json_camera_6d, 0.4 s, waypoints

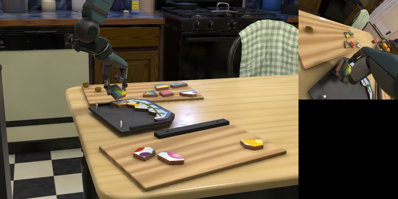R -109 -34 1390, 1 97 26, 76 -18 62, 28, tips 15 17 124, 15 75 126, 6 45 63. Base. Camera 1198, 2 -96 -29
{"arm": {"position": [-0.109, -0.034, 1.390], "rotation": [-0.646, -0.189, 0.739, 0.763, -0.176, 0.622], "gripper": 0.028, "thumb": [0.015, 0.017, 0.124], "index": [0.015, 0.075, 0.126], "middle": [0.006, 0.045, 0.063]}, "base": [0.000, 0.000, 0.000]}

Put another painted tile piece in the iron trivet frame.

{"arm": {"position": [-0.121, -0.010, 1.341], "rotation": [-0.454, -0.285, 0.844, 0.891, -0.119, 0.439], "gripper": 0.013, "thumb": [0.015, 0.030, 0.122], "index": [0.016, 0.061, 0.123], "middle": [0.006, 0.045, 0.062]}, "base": [0.000, 0.000, 0.000]}
